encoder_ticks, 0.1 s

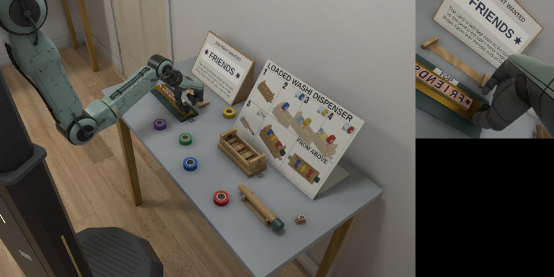R joints 18 3 104 -6 -71 9, 569 -163 48, 0 0 -100, 89 -46 0, 27, tips 16 21 149, 20 81 150, 8 52 90, -13 48 80. Torso joints 705. Base. Camera -468 -767 996, 65 32 -69, 45 -89 1
2257,2078,3232,1982,1245,2155,27,16,21,149,20,81,150,8,52,90,-13,48,80,705,0,0,2048

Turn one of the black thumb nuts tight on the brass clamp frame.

2249,2033,3286,1978,1242,2165,14,22,34,148,20,82,150,8,52,89,-13,48,80,705,0,0,2048
